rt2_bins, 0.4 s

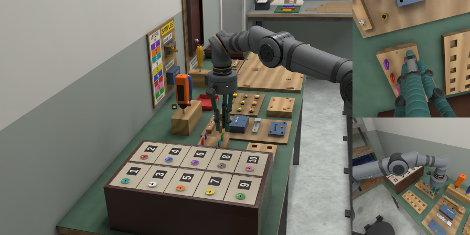R 641 -256 77, 0 1 -100, -87 -50 -1, 22. Base. Camera 315 1107 755, 31 -85 -41, -95 -32 -6

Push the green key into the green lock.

0 129 126 119 128 128 128 212 128 128 128
